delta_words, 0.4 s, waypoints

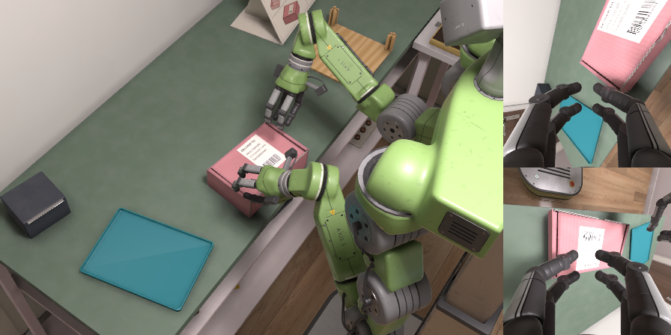R 104 1207 1062, -28 87 -41, -46 -49 -74, 24, tips 19 -20 147, 18 20 147, -18 20 146, -18 -20 147. L 20 1212 858, -60 67 44, 71 70 -10, 16, tips 18 16 147, 18 -16 146, -18 -16 147, -18 16 147. Base. Camera 1365, 2 80 60, 100 -3 0

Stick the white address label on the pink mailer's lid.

R right 28 up 14 away 67 tipright 2 open 1t500499500i500500500m500500500r500499501 L right 0 tipaway 0 open 1t500501500i500500500m500500500r500500500 B500500500
